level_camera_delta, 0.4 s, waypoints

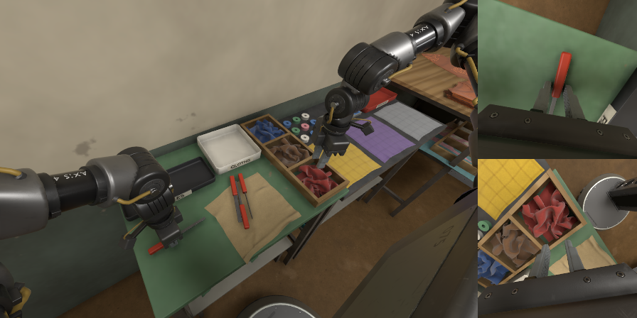R 265 473 440, 0 100 0, 13 0 -99, 29. L -164 599 242, 0 100 0, -60 0 80, 25. Base. Camera 615, 3 74 67, 100 -5 0

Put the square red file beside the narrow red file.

R500500500 L507469501500494500500 B500500500
